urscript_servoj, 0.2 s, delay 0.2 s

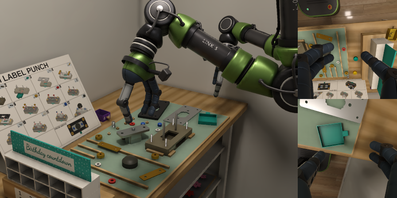R joints 24 -14 112 30 -113 51, 359 -291 142, 18 -7 -98, 33 -93 13, 81, tips 0 -50 146, 12 48 147, -12 48 147. L joints 9 -19 135 -38 -99 -121, 329 328 266, 0 0 -100, 17 98 0, 49, tips 0 34 145, 12 -33 147, -12 -33 147. Torso joints 816. Base. Camera -110 1019 630, 48 -80 -37, -85 -52 2
servoj([0.4268, -0.2507, 1.9469, 0.5289, -1.9793, 0.8894]) # right
rq_move(91) # right
set_thumb([0.000, -0.050, 0.146]) # right
set_index([0.012, 0.048, 0.147]) # right
set_middle([-0.012, 0.048, 0.147]) # right
servoj([0.1618, -0.3245, 2.3597, -0.6586, -1.7257, -2.1160]) # left
rq_move(155) # left
set_thumb([0.000, 0.034, 0.145]) # left
set_index([0.012, -0.033, 0.147]) # left
set_middle([-0.012, -0.033, 0.147]) # left
set_torso([0.816])
set_base([0.000, 0.000, 0.0000])

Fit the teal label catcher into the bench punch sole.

servoj([0.4476, -0.2081, 1.8212, 0.6812, -1.7919, 1.3614]) # right
rq_move(90) # right
set_index([0.012, 0.049, 0.147]) # right
set_middle([-0.012, 0.049, 0.147]) # right
servoj([0.1628, -0.3254, 2.3605, -0.6581, -1.7250, -2.1165]) # left
rq_move(154) # left
set_base([0.000, 0.000, 0.0001])
